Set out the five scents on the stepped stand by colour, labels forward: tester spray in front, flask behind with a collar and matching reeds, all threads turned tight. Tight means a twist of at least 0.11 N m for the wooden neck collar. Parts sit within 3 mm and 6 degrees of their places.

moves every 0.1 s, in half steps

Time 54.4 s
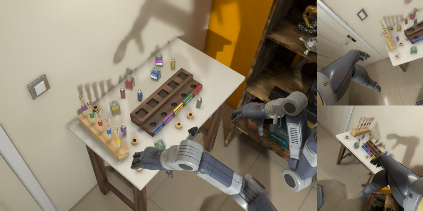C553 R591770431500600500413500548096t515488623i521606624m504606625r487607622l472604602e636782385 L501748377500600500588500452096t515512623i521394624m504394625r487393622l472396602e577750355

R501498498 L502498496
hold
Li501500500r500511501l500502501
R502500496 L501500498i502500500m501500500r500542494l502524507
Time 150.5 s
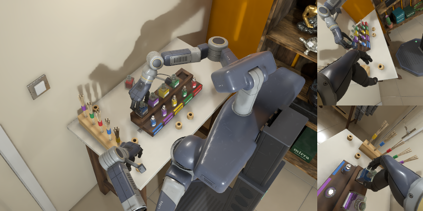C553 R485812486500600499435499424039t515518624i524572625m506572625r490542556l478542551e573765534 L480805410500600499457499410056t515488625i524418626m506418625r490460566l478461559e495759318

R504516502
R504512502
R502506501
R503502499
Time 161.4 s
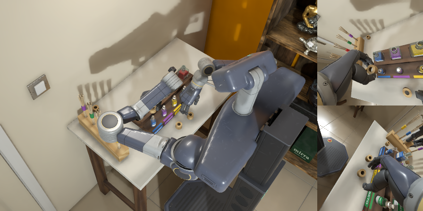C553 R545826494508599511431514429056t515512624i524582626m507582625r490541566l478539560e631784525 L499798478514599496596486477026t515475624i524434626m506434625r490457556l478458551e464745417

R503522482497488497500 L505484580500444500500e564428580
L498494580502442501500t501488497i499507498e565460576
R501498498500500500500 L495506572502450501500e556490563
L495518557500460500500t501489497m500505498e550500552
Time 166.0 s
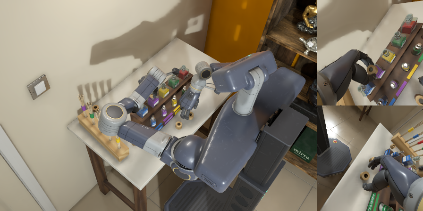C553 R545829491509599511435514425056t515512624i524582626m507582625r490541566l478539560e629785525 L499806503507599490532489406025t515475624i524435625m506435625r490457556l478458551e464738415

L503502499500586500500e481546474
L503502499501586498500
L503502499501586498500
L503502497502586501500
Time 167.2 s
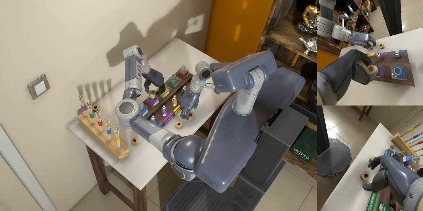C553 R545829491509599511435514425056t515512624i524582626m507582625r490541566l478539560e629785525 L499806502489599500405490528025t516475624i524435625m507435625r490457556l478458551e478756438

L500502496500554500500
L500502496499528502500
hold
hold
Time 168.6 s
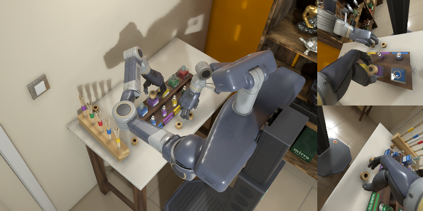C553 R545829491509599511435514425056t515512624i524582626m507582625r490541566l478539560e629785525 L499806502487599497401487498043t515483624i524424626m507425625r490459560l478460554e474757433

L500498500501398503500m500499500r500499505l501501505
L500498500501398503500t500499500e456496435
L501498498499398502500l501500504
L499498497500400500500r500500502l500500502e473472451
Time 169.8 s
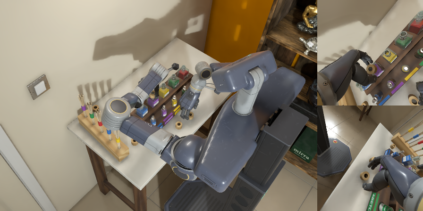C553 R545829491509599511435514425056t515512624i524582626m507582625r490541566l478539560e629785525 L499806502513598486561481423043t515482624i524424626m507424625r490460566l479461560e468735421

L499498497498396499500e540486554
L500500496498396499500
L500498496497398497500e540504550
L500500496498398495500
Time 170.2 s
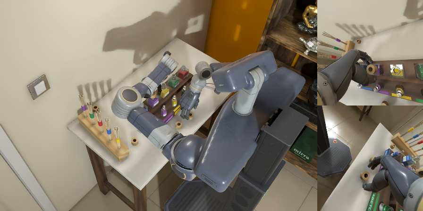C553 R545829491509599511435514425056t515512624i524582626m507582625r490541566l478539560e629785525 L499806502521598498597479490043t515482624i524424626m507424625r490460566l479461560e476734432

L501498494499400497500e535514541
L501500494499414497500
L500500496501438498500
L502500496500464500500
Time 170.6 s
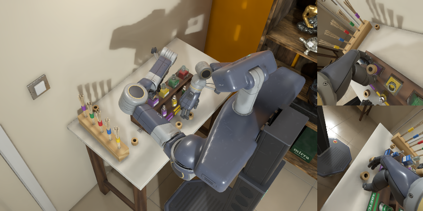C553 R545829491509599511435514425056t515512624i524582626m507582625r490541566l478539560e629785525 L499806502520597510587477545043t515482624i524424626m507424625r490460566l479461560e482737438

L500498496500486500500
hold
hold
L501500498
L501500498500500500500
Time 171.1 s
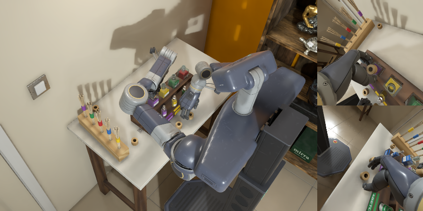C553 R545829491509599511435514425056t515512624i524582626m507582625r490541566l478539560e629785525 L499806502520597511585477547043t515482624i524424626m507424625r490460566l479461560e482738439

Lt500497500i500504500m500503500
Lt500495500i500506500m500504500
Lt500495500i500506500m500504500
Lt500496500i500506500m500504501
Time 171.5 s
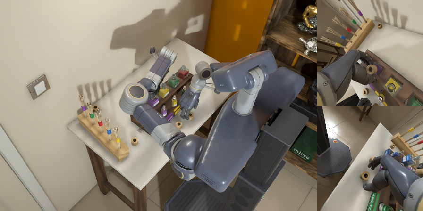C553 R545829491509599511435514425056t515512624i524582626m507582625r490541566l478539560e629785525 L499806502520597511585477547033t515477624i524430626m507428625r490460566l479461560e482738439

Lt500496500i500506500m500504501
Lt500496500i500502500m500505500
Lt500501500m500506500
Lt500496499i499504499m500503499
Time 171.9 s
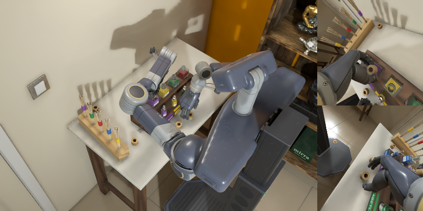C553 R545829491509599511435514425056t515512624i524582626m507582625r490541566l478539560e629785525 L499806502520597511585478547030t515477625i524432626m507432626r490460566l479461560e482738439

Lt501487497i499509498m500505498r500500498l500499498
Lt501482496i499509498m499506497r500500497l501500497
L501498498500502500500l501499497
L501498498500514500500i498509498m500507498r500500497l501499497
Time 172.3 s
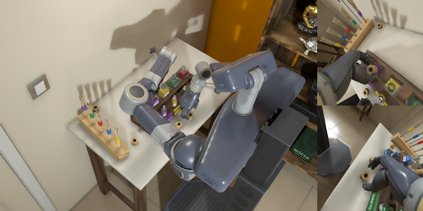C553 R545829491509599511435514425056t515512624i524582626m507582625r490541566l478539560e629785525 L499806502520597510586478546027t515474624i524433626m506432625r490460563l479461557e482738439

L501498498500532500500t501484496i498510497m500508497r500500497e493488491
L500500500503558499500l500500498
L499500502503584499500t501483495i499511497r500500497l500500498e472486469
L499500502500596500500l500500498
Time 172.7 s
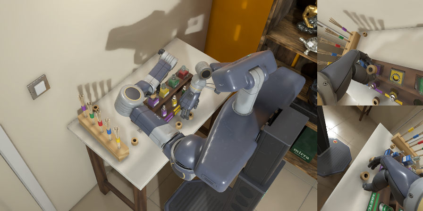C553 R545829491509599511435514425056t515512624i524582626m507582625r490541566l478539560e629785525 L499806502523597499597477498026t515475624i524434625m506433625r490460560l479460554e478735435

L500500500500600500500t501482495m500508497r500499497l500499498e465494459
L502500501501602498500l500499498
L502500501501602498500t502481495m500509497r500499498e463508454
L503500499502602501500t502480494i498511497l500499499
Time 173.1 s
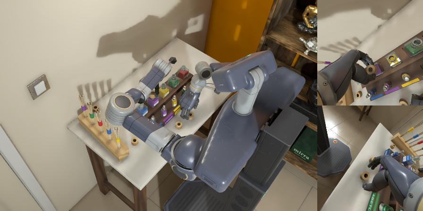C553 R545829491509599511435514425056t515512624i524582626m507582625r490541566l478539560e629785525 L499807502516597483567477430026t515475624i525434625m506433625r490459557l478459552e471735425

L503500497502600501500t502479494r499499499l500499499e469522461
L503500497500598500500t502478494i498512497m500510497
L503500499500598500500r500499499e478540475
L503500499500598500500m500510496r500499499
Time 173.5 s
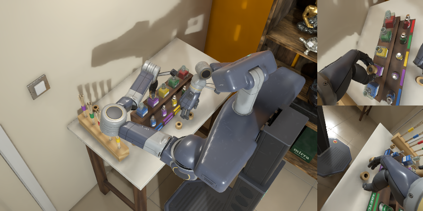C553 R545829491509599511435514425056t515512624i524582626m507582625r490541566l478539560e629785525 L499807502500597477501477403026t515474624i525434626m506433625r490458556l478458551e465741418

L503500497500598500500e493546497
L502500494500598500500
L502500494500600500500e507542518
L502500494500604500500
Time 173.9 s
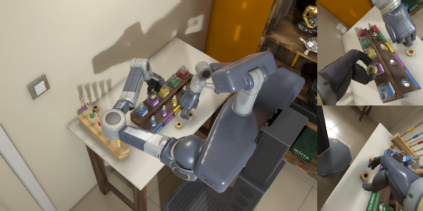C553 R545829491509599511435514425056t515512624i524582626m507582625r490541566l478539560e629785525 L499807502485597483433478429026t515474624i525434626m506433625r490457556l478458551e464751419

L502500494502604501500e524528541
L502502494502602501500
L501502494501602503500e536502552
L499502493499602502500
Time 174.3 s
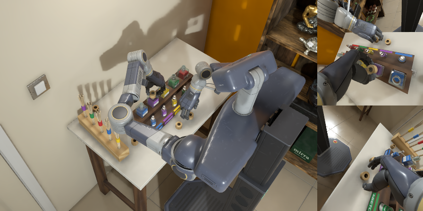C553 R545829491509599511435514425056t515512624i524582626m507582625r490541566l478539560e629785525 L499807502478598499402478497026t515474624i525434626m506433625r490457556l478458551e471755429

L498500495499602502500
L497500497502602501500e546490550
L497500497502598501500
L497500497501578503500
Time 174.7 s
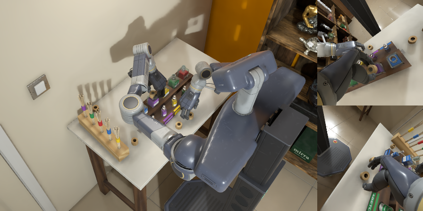C553 R545829491509599511435514425056t515512624i524582626m507582625r490541566l478539560e629785525 L499807502484598514426479564026t515474624i525434626m506433625r490457556l478458551e480754439

L497500497501554503500
L499500497501530503500
L498500499501512503500
hold
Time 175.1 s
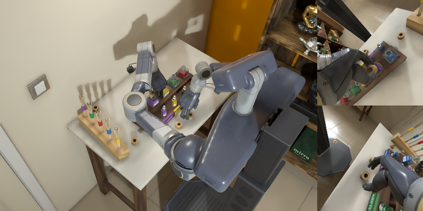C553 R545829491509599511435514425056t515512624i524582626m507582625r490541566l478539560e629785525 L499807502487598517440479577026t515474624i525434626m506433625r490457556l478458551e483753442

hold
L500502500t501486496i498508498m500507498e500494500
Lt500497500i500502500m500502500
Lt500501500i500499500m500499500
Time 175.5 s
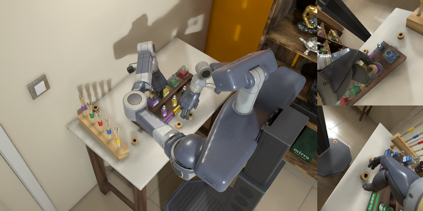C553 R545829491509599511435514425056t515512624i524582626m507582625r490541566l478539560e629784525 L499807502487598517440478577028t515475625i525433626m506432626r490457556l478458551e483752442

L499500497502496501500t500502500i500498500m500497500
L498498499502484501500t500503500i500497500m500496500
L501498498500466500500t500505500i500494500m500495500r500500501l500500501
L503498499500438500500t500506500i499491499m500493500r500500503l500502504
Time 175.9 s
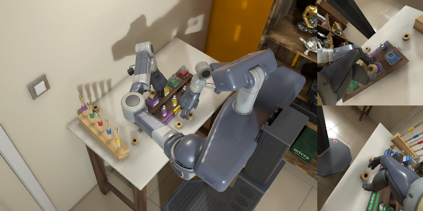C553 R545829491509599511435514425056t515512624i524582626m507582625r490541566l478539560e629784525 L499807502483598514426478564037t515479625i525428626m507427626r490458556l478458551e482753441

L501498498500414500500m500496500r500501504l500501503e464506467
L500498500500402500500t500502500i499497500r500502507l500501504
L500498500500400500500i499501500r500501504
L502498501500398500500r500499503l501502504e458502450
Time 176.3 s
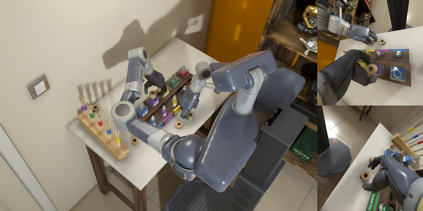C553 R545829491509599511435514425056t515512624i524582626m507582625r490541566l478539560e629785525 L499807502478597499403478497044t515482625i524424626m507424626r490459563l478460556e473755432

L500498500500398500500r500500502
L498498499500398500500r500501503l501501503e466488453
L498498499500398500500
L498498499500398500500
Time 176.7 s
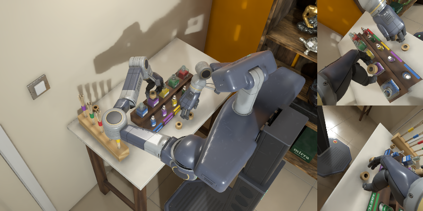C553 R545829491509599511435514425056t515512624i524582626m507582625r490541566l478539560e629785525 L499807502485597483433477429043t515482625i523424625m507424626r490460566l479461559e466752421

L498498499500398500500e488460473
L498498499500400500500
L499498497500402500500
L499498497501404498500e510454507
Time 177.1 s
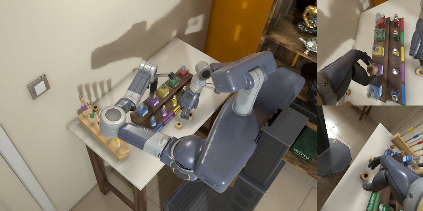C553 R545829491509599511435514425056t515512624i524582626m507582625r490541566l478539560e629785525 L499807502500597477501477403043t515482625i523424625m507424626r490460566l479461559e464743418

L499498497501402498500
L497500497500400500500e525462528
L497500497500398500500
L499498497500398500500e534480543
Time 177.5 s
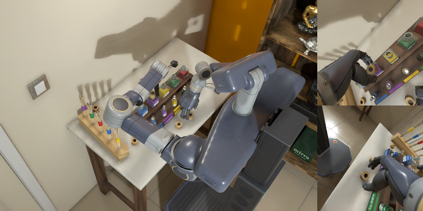C553 R545829491509599511435514425056t515512624i524582626m507582625r490541566l478539560e629785525 L499807502515597482561477424043t515482625i523424625m507424626r490460566l479461559e469735423

L498498495500398500500
L498498495500398500500e537496546
L501500494498398499500
L501498494500400500500e536510544
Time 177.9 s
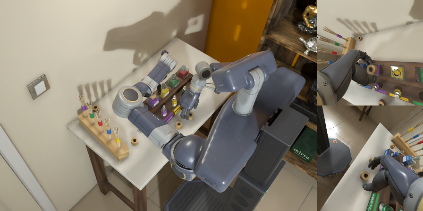C553 R545829491509599511435514425056t515512624i524582626m507582625r490541566l478539560e629785525 L499807502523597499597477499043t515482625i523424625m507424626r490460566l479461559e477734433

L502500494500404500500
L500500496500424500500e525512528
L500500496500450500500
L500498496500474500500
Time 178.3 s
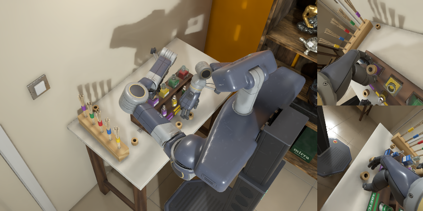C553 R545829491509599511435514425056t515512624i524582626m507582625r490541566l478539560e629785525 L499807502520597511586477546043t515482625i523424625m507424626r490460566l479461559e482736439

hold
hold
L501498498500500500500t500497500i500503500m500503500
Lt500494500i500505500m500506500
Li500505500
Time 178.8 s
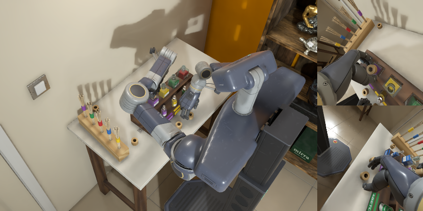C553 R545829491509599511435514425056t515512624i524582626m507582625r490541566l478539560e629785525 L499807502520597511585477548038t515480625i523427625m507427626r490460566l479461559e483736439

Lt500495500i500505500m500506500
Lt500495500i500505500m500506500
Lt500495500i500505500m500501500
Lt500499500i500501500m500502500
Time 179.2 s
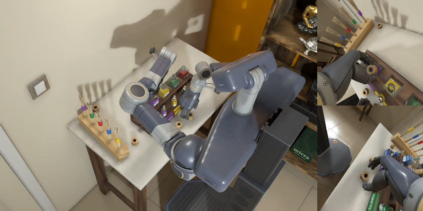C553 R545829491509599511435514425056t515512624i524582626m507582625r490541566l478539560e629785525 L499807502520597511585477547029t515476625i524432626m507431626r490460566l479461559e483736439

Lt500492498i500503499m500505498
Lt501485496i499507498m499509497r500500497l500500497
Lt501484496i499508498l501500497
Lt501484496i499508498m499510497r500500497
L502500496500512500500r500500497l501499497
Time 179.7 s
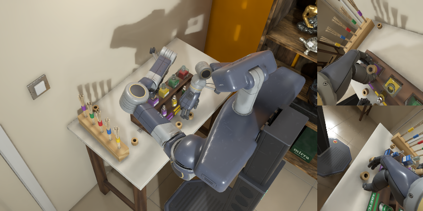C553 R545829491509599511435514425056t515512624i524582626m507582625r490541566l478539560e629785525 L499807502520597511585477547027t515474625i523432625m506432626r490460563l479461557e483736439

L501500498500530500500
L500500500500556500500t501483495i499508498r500500497e486490483
L500502500500582500500t500484496r500500497l500500498
L500502500503596499500l500500498e466488462
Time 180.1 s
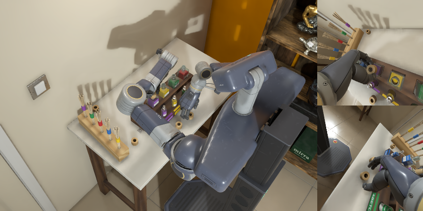C553 R545829491509599511435514425056t515512624i524582626m507582625r490541566l478539560e629785525 L499807502522597501597478509027t516474624i523433625m506432626r490460560l479460554e479735435

L500502500503600499500t500482495i499509498r500499497
L502502501500602500500t500480494i499510497m500511496l500499498e464500456
L502502501500602500500t501478493i499511497m500512496
L503502499500600500500r499499499e464514456
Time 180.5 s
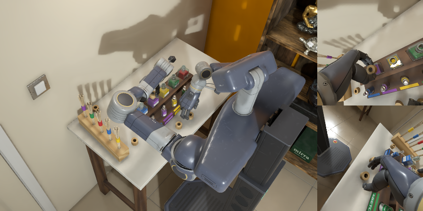C553 R545829491509599511435514425056t515512624i524582626m507582625r490541566l478539560e629785525 L499807502517597485575477438026t515474625i524434625m506433626r490459557l479459551e471734426

L503502499501600498500t501477493m500511496l500499499
L503502499501600498500i499510498r500498499e471532466
L502500496501598498500
L501502498500596500500e483546484
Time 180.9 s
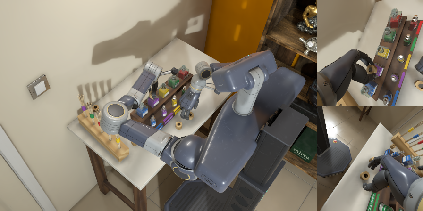C553 R545829491509599511435514425056t515512624i524582626m507582625r490541566l478539560e629785525 L499807502503597477511477403026t515474624i524434626m506433626r490457556l478458550e465740418

L501502498500596500500
L502502496500598500500e498550506
L502502494500602500500
L502504494500602500500e513540530
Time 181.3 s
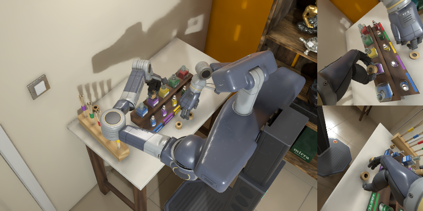C553 R545829491509599511435514425056t515512624i524582626m507582625r490541566l478539560e629785525 L499807502486597482442477422026t515474624i524434626m506433626r490457556l478458550e464751419

L502504494500602500500
L502504494500602500500e530516548
L502504494498602499500
L500504496497604501500
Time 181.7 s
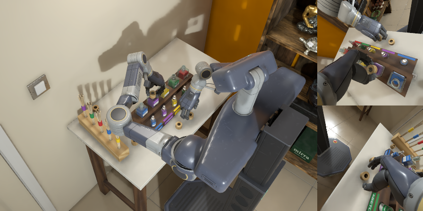C553 R545829491509599511435514425056t515512624i524582626m507582625r490541566l478539560e629785525 L499807502478598497404478485026t515474624i524434626m506433626r490457556l478458550e470755429

L499506493499604502500e545496556
L499506493499600502500
L498504495499598502500
L498504495499582502500t496478493i498511496e536490537
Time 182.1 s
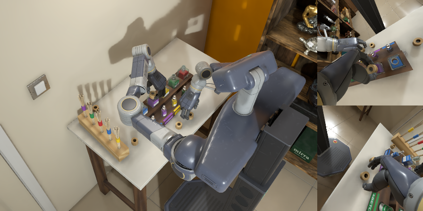C553 R545829491509599511435514425056t515512624i524582626m507582625r490541566l478539560e629785525 L499808502483598514420478556026t519474624i524433626m505434625r490457556l478458550e479754439

L496502494499558502500
L495502496499534502500t493478493i498513496m501508497
hold
hold
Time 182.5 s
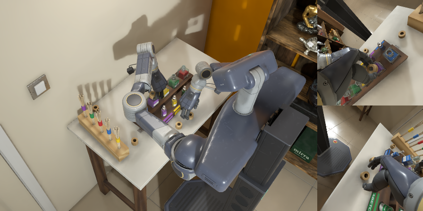C553 R545829491509599511435514425056t515512624i524582626m507582625r490541566l478539560e629785525 L500808502488598518439478576025t520473624i524432625m505435625r490457556l478458550e482753442

Rt500501500i500499500m500499500 Lt495480494i498512497
R501504498t500509500i500491500m500491500 Lt497490498i499506499m500503499
R501512498t500512500i500488500m500488500 Lt502500500i499500500m499500500
R500520500t500512500i500488500m500488500 Lt502501500i500499500m500498500
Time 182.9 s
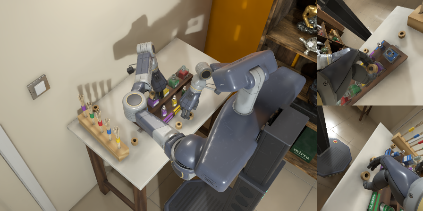C553 R546831491509599511435514425042t515518624i524574626m507575625r490541566l478539560e629785524 L500808502488598518439478576027t518475625i524431626m505435625r490457556l478458550e483753442

R500526500t500510500i500494500m500495500 Lt502502500i500498500m500497500
R501522498t500503500i500495500m500495500 Lt501504500i500497500m500496500
R502516496t500503500m500496500 Lt499505500i500495500m501493500r500502502l500501502
Rt501503499i500497499m500498499r500500499l500500499 Lt497504500m501493501r500501504l500502505
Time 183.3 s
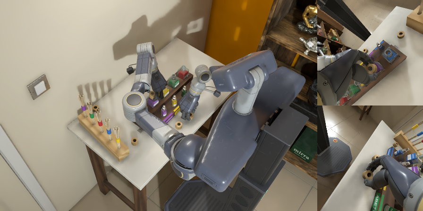C553 R546836492509599511435514425028t515524625i524567626m507568626r490541566l478539560e630787523 L499808502487598518439478576035t520478625i524427626m505429625r490458556l478459551e482753442

Rt501511497i499495498m500497498r500500497l501501498 Lt496503500i500499500r500503505l500501504
R499500497t502517495i499493498m499495498l501500497 L502498496m501498500r500501506l501501506
Rm499494498r500500497l501501497 Lt498500500m501500500
Ri499492498m500493498r500500497 Lr500500504l501501504
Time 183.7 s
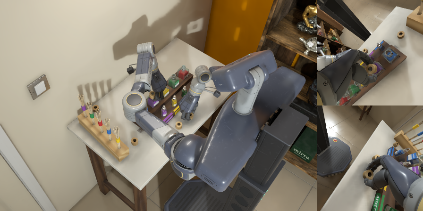C553 R545836492509599511435514425026t515527624i524567625m506568625r490540563l479539557e630787523 L499808502487597518440478577041t516481625i524426626m506425625r490460563l479460557e482753442

Rr500500497l501500498 Lt499500500m500501500l500500502
Rt501514496r500500497l500500498 Lt499504500i500496500m500497500r500500502l500500501
Rr500500497l500500498 L500490496t499508500i500492500m500493500
L500478496500498500500m500493500
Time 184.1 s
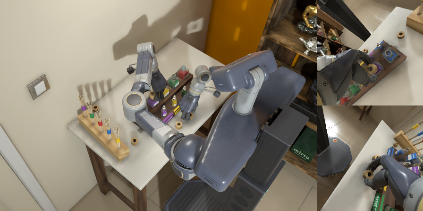C553 R545836492509599511435514425026t515527624i524567625m506568625r490540560l479540554e630787523 L499807502487598518440478577047t515484625i524422626m506422626r490460566l479461559e482752442

Rr500501497l500501498 L498470490500488500500
R501498498 L497470481500472500500
R501490498 L494480469498452499500e461496459
R499478497500498500500r499501498l500501498 L489492459499434497500e445502441
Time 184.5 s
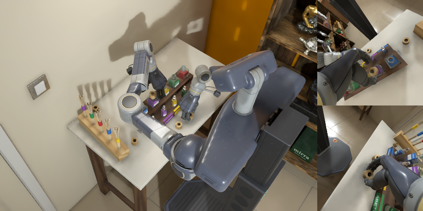C553 R546835492509599511435514425026t515527624i524567625m506568625r490541557l479541552e630788523 L498802498483598514425478562055t515488625i524418626m506418625r490460566l479461559e477751437

R492456503500492500500 L486496452499424497500e438512430
R483438514501482498500 L486496451499420497500
R468426530501464498500 L486500451499418497500e446510414
R453416543500450500500 L486502452500418496500e452504410
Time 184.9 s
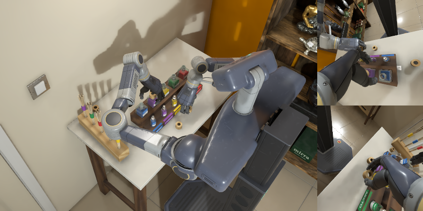C553 R541822496508599512448514416026t515527624i524567625m506568625r490542556l478542551e622780530 L495801488480598502402480508055t515488625i524418626m506418625r490460566l479461559e464753419

R445410553500442500500 L486500452500418496500e459502407
R443412558500438500500 L486498451499418497500e467500405
R449424568500446500500 L484498450501418498500
R461444581500460500500e452472510 L484500450501418498500e483488403
